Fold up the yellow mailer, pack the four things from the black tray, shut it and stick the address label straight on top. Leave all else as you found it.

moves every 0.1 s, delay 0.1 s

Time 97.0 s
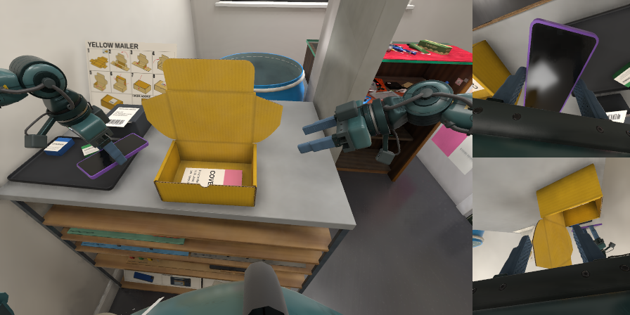C544 R537576345424558530464500407064e622534268 L422590345512598517420499560074e374531273 E506543

L515492491500511500500
L521491490500514500500
L528491489500517500500
L533493491500518500500
L535495495500517500500
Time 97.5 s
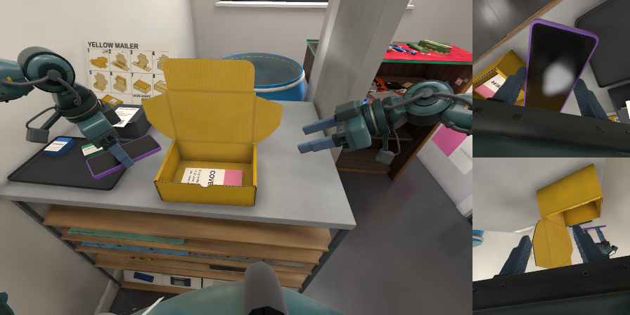C544 R537576345424558530464500407064e622534268 L435586340516598512440500580074e376529276 E506543

L539497498500517499500e516490521
L543499500500518499500e520490525
L546500502500518500500e524490528
L546500502500518500500e527493529
L547500502500519499500e529494528
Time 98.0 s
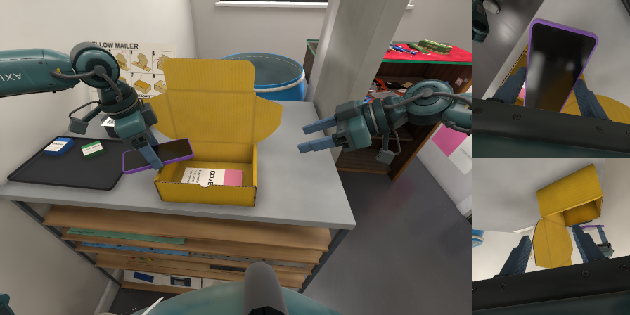C544 R537576345424558530464500407064e622534268 L454586340519598507466500594074e384525286 E506543

L546500502501519499500e532495527
L546500502501519500500
L545501502501518500500
L537508502500515500500
L526517502500510499500
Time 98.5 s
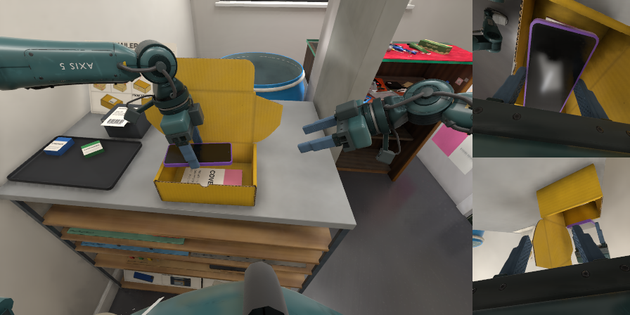C544 R537576345424558530464500407064e622534268 L478586341520598500499500600074e401522300 E506543

L514527502500506499500
L505535502
L501539502
L500538502
L499529502e505510504
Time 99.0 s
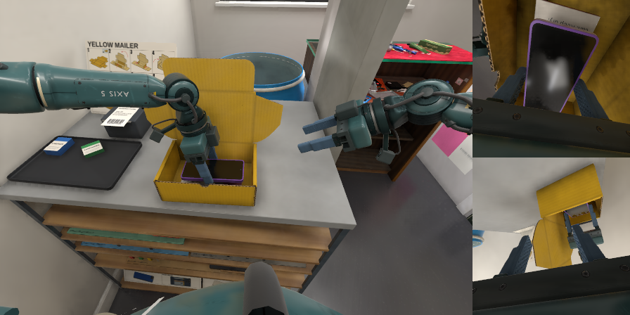C544 R537576345424558530464500407064e622534267 L484603342521598498506500600074e408530306 E506543

L499519501500500500510
L500508500500500500508
hold
hold
L500497499
L500478500
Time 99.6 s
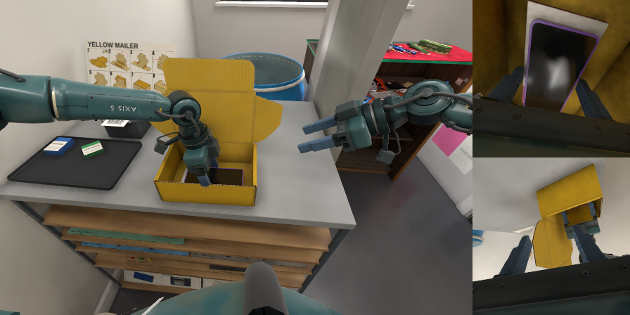C544 R537576345424558530464500407064e622534268 L484610342521598499506500600082e409533307 E506543

L499457501
L496449500501500501500
L488456498501500502500
L472472497501501504500
L456487496501502507500
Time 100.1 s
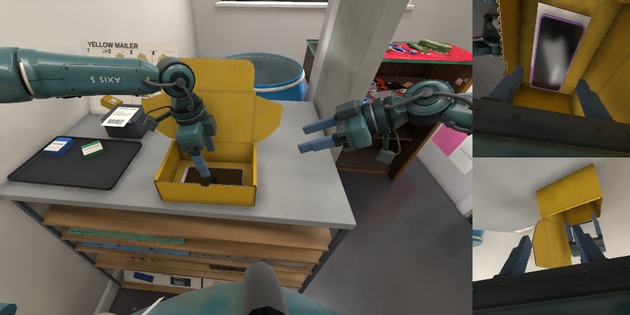C544 R537576345424558530464500407064e622534268 L481591342520598500506499600082e406525304 E506543

L445498495501502509500e471494479
L442500495502502509500e471495477
L442500495502502509500
L442500495502502509500
L442501495502502509500
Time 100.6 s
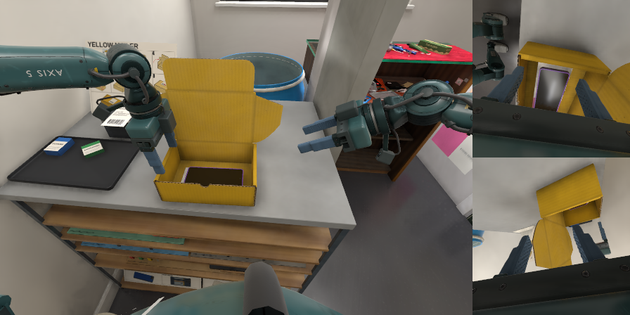C544 R537576345424558530464500407064e622534268 L452588339504600503510497599082e389523290 E506543

L446501495502502509500
L466500497
L487500499
hold
hold
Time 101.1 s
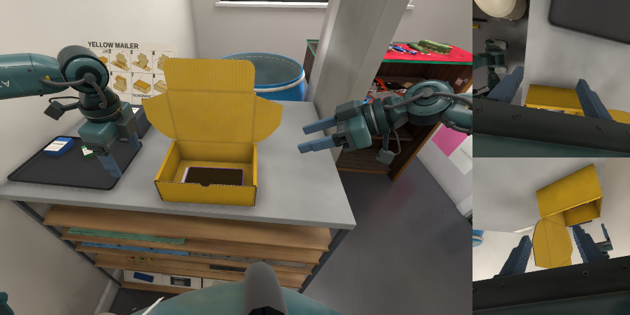C544 R537576345424558530464500407064e622534268 L434588338495600505513495599082e382525283 E506543

L480501511500501503500
L459502522501502505500e496501495
L448503527501501506500e496501495
L448502527502501507500e497501496
L449502527502502507500
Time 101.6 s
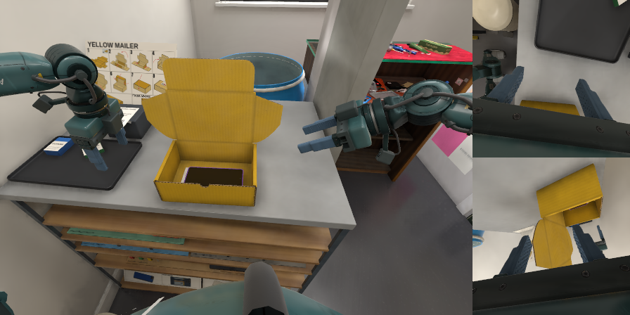C544 R537576345424558530464500407064e622534268 L420589345490599506514495599082e381526282 E506543

L449502527502502506500
L449502527502501506500
L448501527502501507500
L449501527502502507500
L448501527502502507500
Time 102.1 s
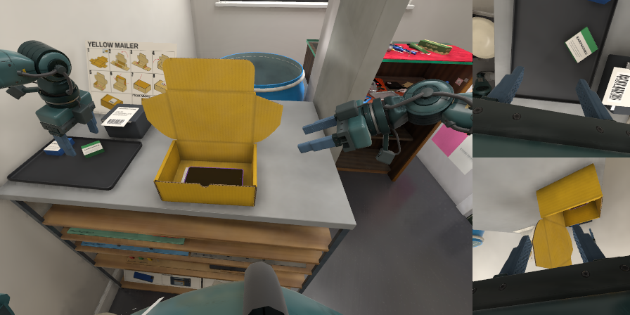C544 R537576345424558530464500407064e622534268 L394590359479597509517494598082e381528283 E506543

L449502527502502507500e511502514
L449502528503501507500e514503517
L450502528503501507500
L453505526502502506500
L467516519502502505500
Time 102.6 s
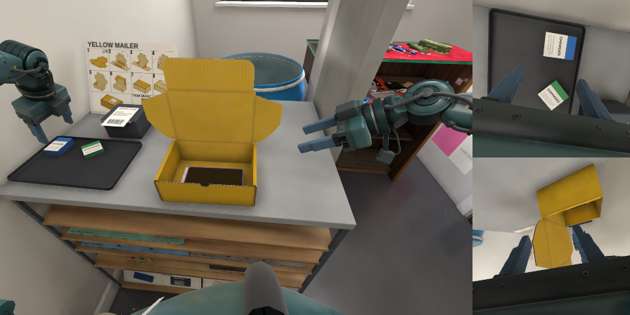C544 R537576345424558530464500407064e622534268 L364591374467594513521494598082e390532293 E506543

L481526511
L493521505
hold
L501501501
hold
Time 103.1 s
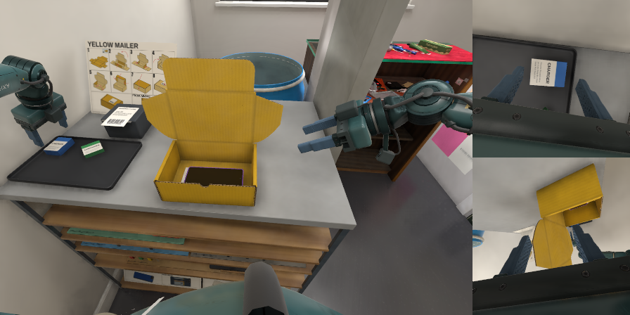C544 R537576345424558530464500407064e622534267 L357599378465592515522493597082e393537297 E506543

L500502500500500500494
L500510499
L500518498500501500500
L500519498
L500514499
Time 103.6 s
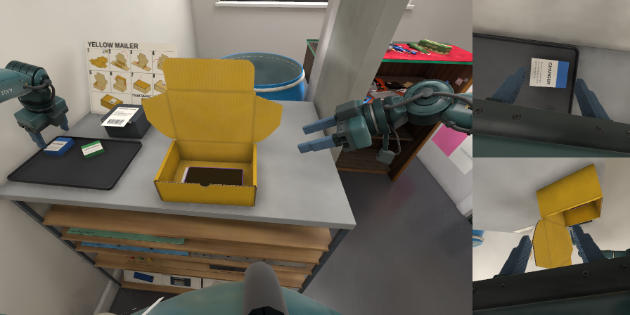C544 R537576345424558530464500407064e622534268 L357603378465592515523493597076e393539297 E506543

L500511500
L500510500
L500510501
L500509500
L500507500
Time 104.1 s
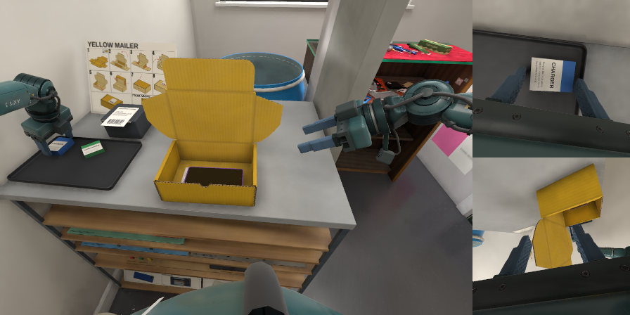C544 R537576345424558530464500407064e622534268 L357609377465592515523493597076e393542298 E506543

hold
hold
L500499500500500500483
hold
L500500500
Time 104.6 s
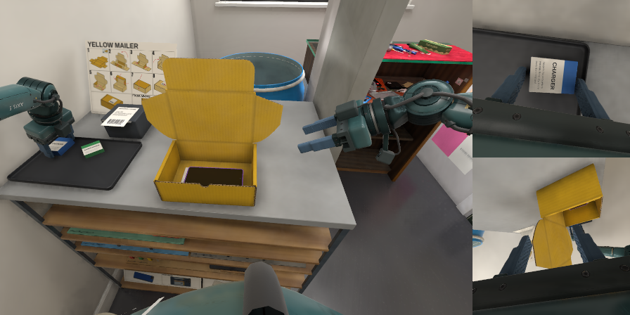C544 R537576345424558530464500407064e622534268 L357611377465592515523493597072e394543298 E506543

hold
hold
hold
L501486500
L503474498
L512470493
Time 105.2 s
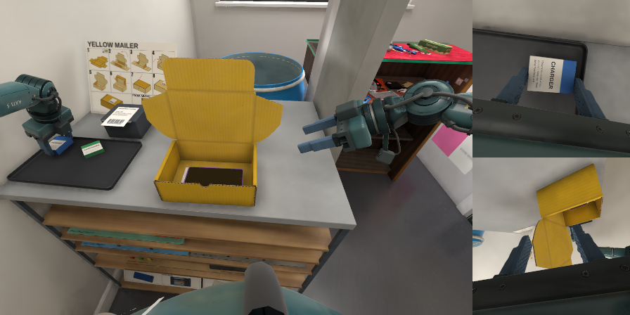C544 R537576345424558530464500407064e622534267 L357607377465592515523493597068e393542297 E506543

L522477487
L534484481
L543488477
L548490475499499500500e488484483
L548490474
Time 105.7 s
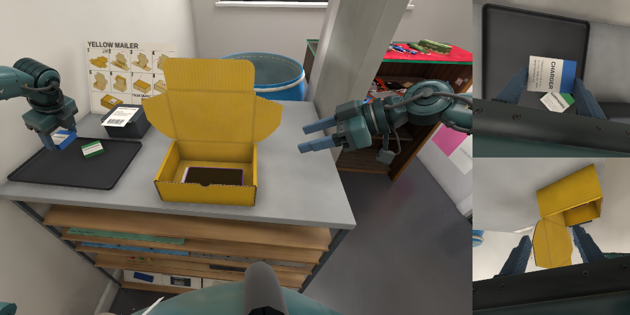C544 R537576345424558530464500407064e622534268 L373597369464592516523492597068e384532288 E506543

L548490474
L548489474
L547489475
L548489475499499499500
L548489475
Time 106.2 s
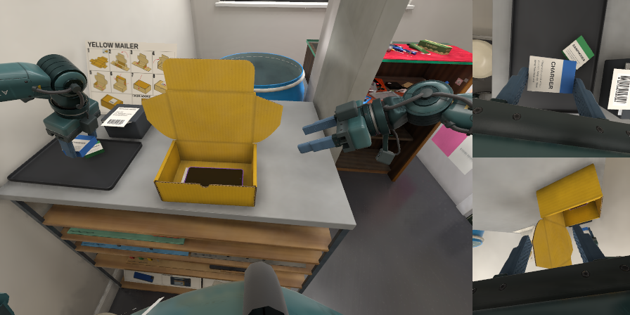C544 R537576345424558530464500407064e622534268 L400591354464592515522493597068e381527282 E506543

L548489475500499500500e508489506
L548489475e511488509
L548489476e513487511
L549491479499499500500
L550493483
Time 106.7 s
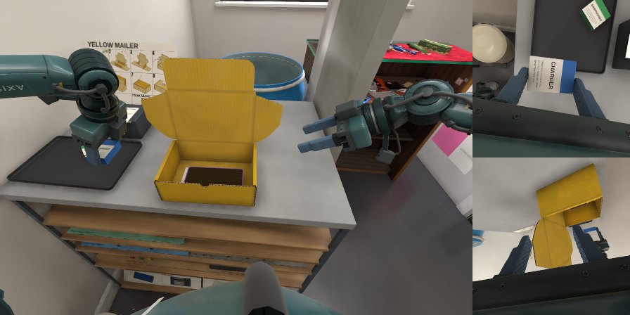C544 R537576345424558530464500407064e622534268 L422586343464592515521492597068e385522285 E506543

L552496490
L553497496500499499500
L554499501e540491527
L554500503500499500500e544492526
L554501504e547496525
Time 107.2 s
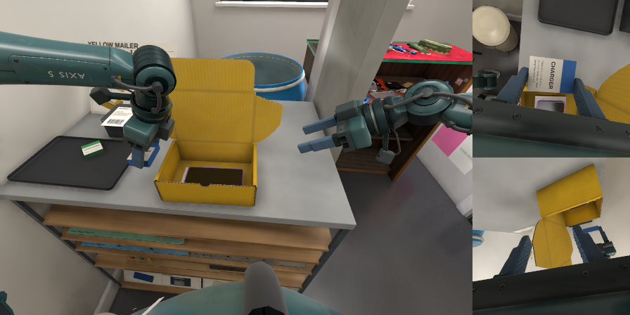C544 R537576345424558530464500407064e622534268 L449584339464592514520493598068e401517298 E506543

L553502505500499500500e546499521
L548505504e543502517
L540511504e537506514
L525522504
L512533504
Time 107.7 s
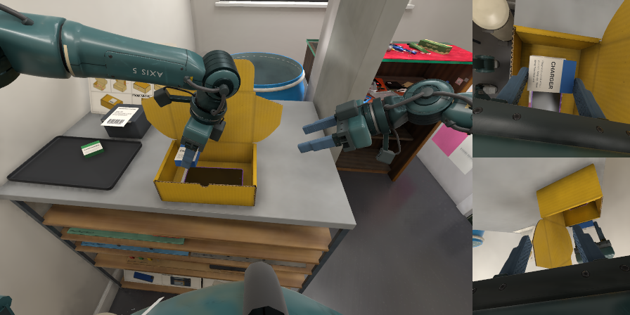C544 R537576345424558530464500407064e622534268 L474588341463592513518494598068e423517309 E506543

L503539503
L500539502
L500529501
L500518501500500500510
L500508501500500500506
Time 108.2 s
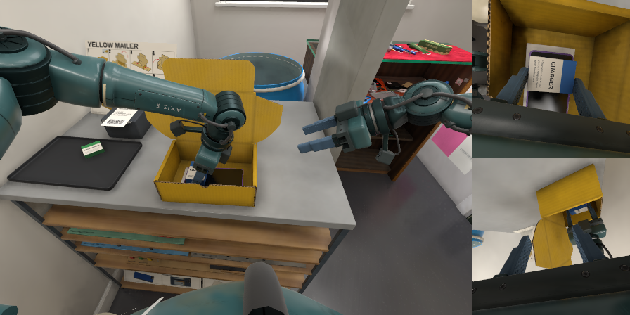C544 R537576345424558530464500407064e622534268 L475605342463592513519493598068e429526312 E506543

hold
hold
L500496499
L500478500
L499460500
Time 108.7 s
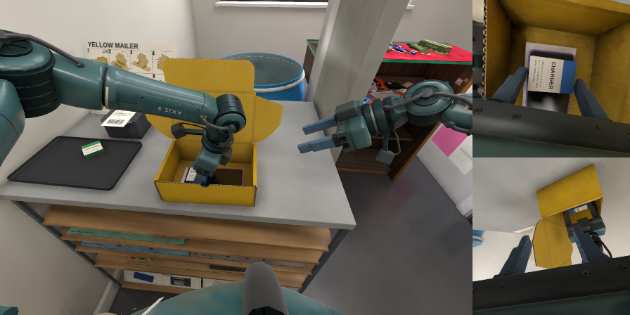C544 R537576345424558530464500407064e622534268 L475605342463592513519494598074e429527313 E506543

L493455499501498499500
L484463497500496498500
L469479496500493496500e466487486
L456493495500490495500
L448500494500488494500
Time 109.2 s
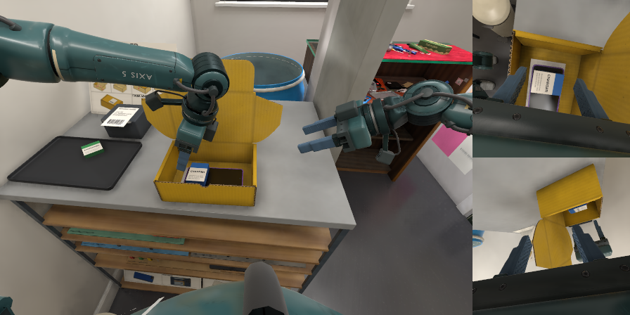C544 R537576345424558530464500407064e622534268 L466588341466593511511492599074e419518308 E506543

L448501494500488494500
L449501494500488494500
L449501494500488495500
L448500494500488495500
L449501496500488495490e463509467
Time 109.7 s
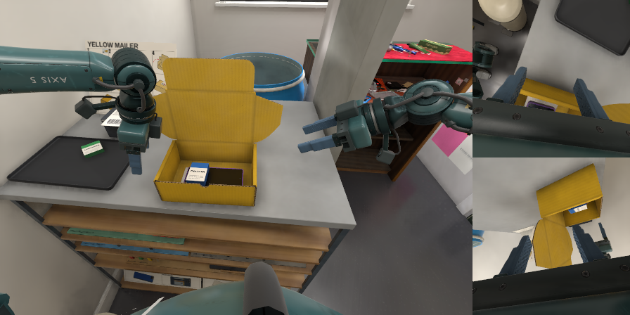C544 R537576345424558530464500407064e622534268 L436588338476597505487492599074e390522291 E506543

L453503510500488494500e475509476
L456504526500488494500e488506488
L458506535500488495500e496506497
L459505536501488495500
L459505536501488494500
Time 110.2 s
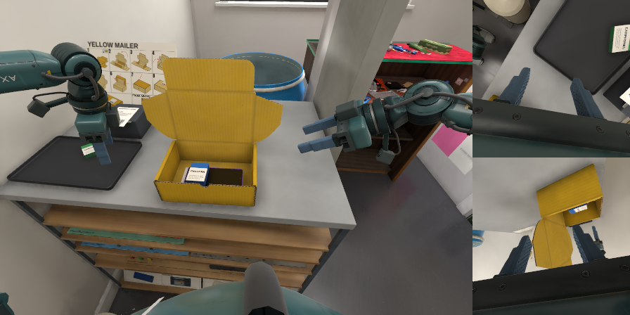C544 R537576345424558530464500407064e622534267 L415590348484599501467494594064e383525285 E506543

L458505537501488494500
L459505537501488495500
L461505536501489495500
L465505532501490495500
L469505528501491496500
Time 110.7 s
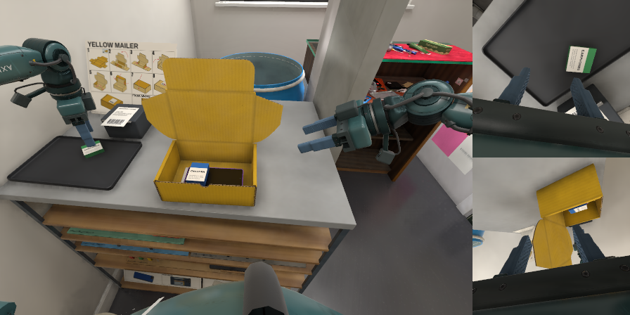C544 R537576345424558530464500407064e622534268 L394592367495600499447498585064e387530291 E506543

L475507525501492497500
L482518518501495498500
L490527511501497499500
L496521506
hold
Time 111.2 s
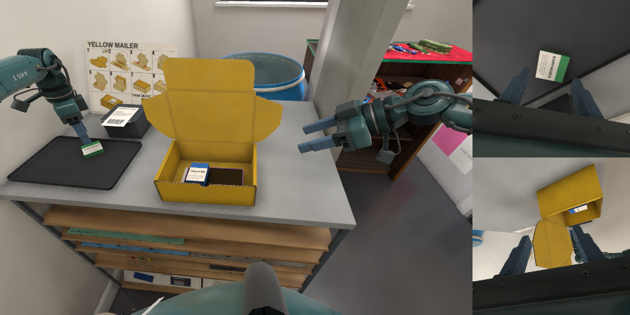C544 R537576345424558530464500407064e622534268 L384601375500600500438501579064e399538302 E506543

L501500501
hold
L500501500500500500503
L501506500
L502512499
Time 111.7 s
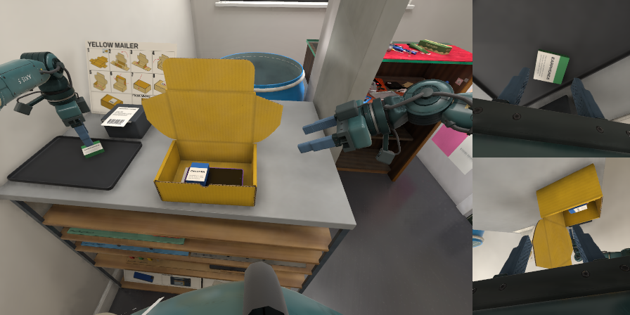C544 R537576345424558530464500407064e622534268 L384602376500600500438500579067e401540303 E506543

L502515498
L501515498
L500512499
L500510500
L500510500
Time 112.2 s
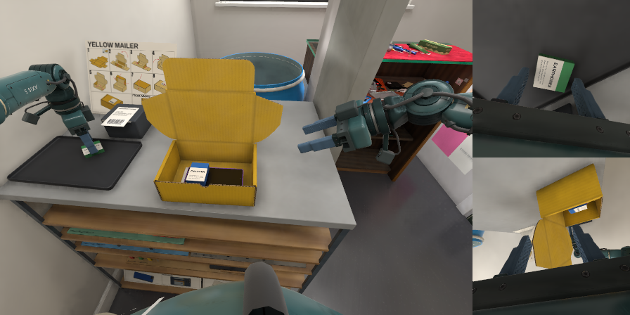C544 R537576345424558530464500407064e622534268 L384609375500600500438500579067e400542302 E506543

L500509500
hold
hold
L500500500500500500480
hold
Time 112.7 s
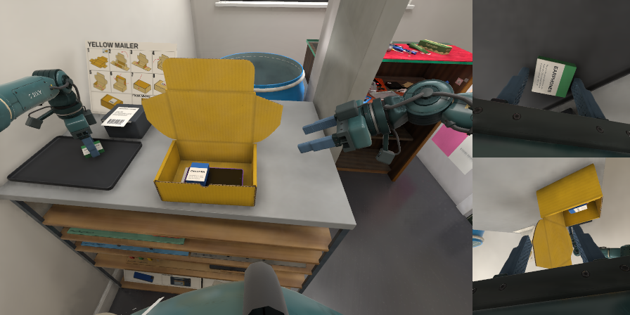C544 R537576345424558530464500407064e622534268 L384612375500600500438500579067e401544303 E506543

hold
hold
hold
hold
L501486500
L503473498500501500490
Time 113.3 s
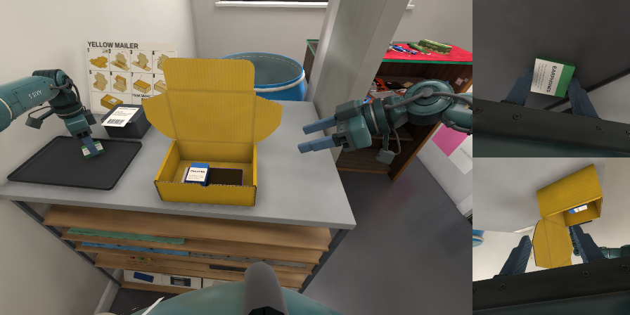C544 R537576345424558530464500407064e622534267 L385610375500600500438500579053e400543302 E506543

L511468491500503500500
L521475482500505500500
L532481473500507500500e469476472
L539484467499508500500
L543484464499509499500
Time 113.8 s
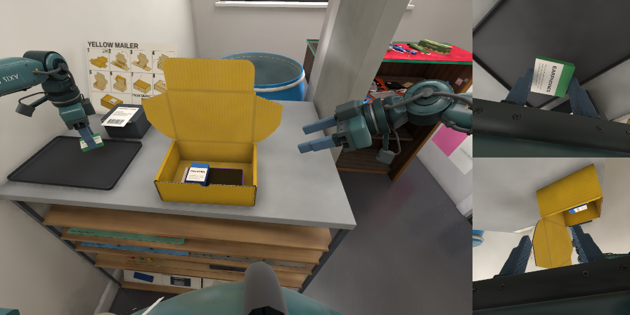C544 R537576345424558530464500407064e622534268 L397597365499600501446499584053e387532291 E506543

L542485464499510499500
L542485465499510499500
L543484465499510499500
L544484466499510500500
L544485468499510500500
